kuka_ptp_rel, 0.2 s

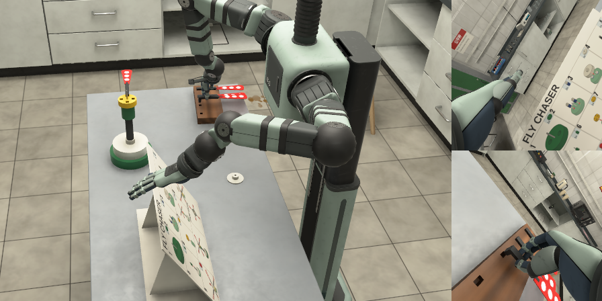R joints 107 38 -18 121 27 38 64, 220 -511 69, -1 1 -100, -2 -100 -1, 8, tips 13 29 104, 20 49 105, 5 49 105, -8 34 49. L joints 152 69 32 121 50 2 -59, 470 312 321, 1 1 -100, -96 27 0, 25, tips 47 -87 62, 23 -120 82, 3 -129 85, -15 -122 82. Torso joints 810. Base. Camera 590 1368 1292, -19 -77 -61, -98 21 4

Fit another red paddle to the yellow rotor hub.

R: PTP_REL {A1 5.92, A2 -1.91, A3 -3.85, A4 3.98, A5 -2.79, A6 1.91, A7 -6.39}
R: GRIP(0.0)
R: SET_ring({ring_x 0.0, ring_y 1.0, ring_z -1.6})
L: GRIP(24.5)
